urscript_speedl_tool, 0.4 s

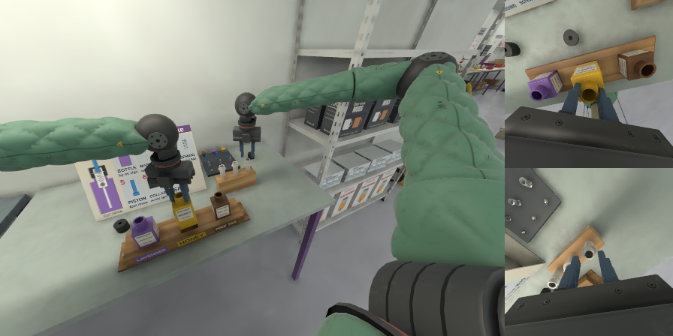R -21 378 638, 0 100 0, 100 0 -6, 33. L -220 370 366, 0 100 0, 100 0 -2, 31. Base. Camera 540, 0 58 82, 100 0 0

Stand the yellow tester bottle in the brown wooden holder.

speedl(in_tool([-0.004, -0.003, -0.001, 0.00, 0.00, 0.00]), a=5) # right
rq_move(177) # right
speedl(in_tool([-0.002, -0.005, 0.001, 0.00, 0.00, 0.00]), a=5) # left
rq_move(195) # left
set_base([0.000, 0.000, 0.000])
